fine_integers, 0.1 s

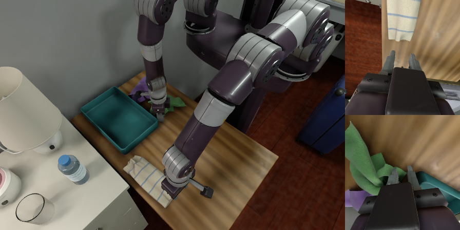R 332 -164 20, -3 0 -100, 76 65 -2, 28. L 549 137 108, 0 -1 -100, -100 0 0, 40. Base. Camera 706 275 790, -43 -42 -80, -68 73 -2
33213,-16366,1990,-13097,-28263,169,2766,54876,13749,10776,22129,-22230,64,4028,0,0,0

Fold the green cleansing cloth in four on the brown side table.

33235,-16331,1821,-13097,-28264,172,2766,54881,13743,10773,22128,-22227,67,4028,18,5,2
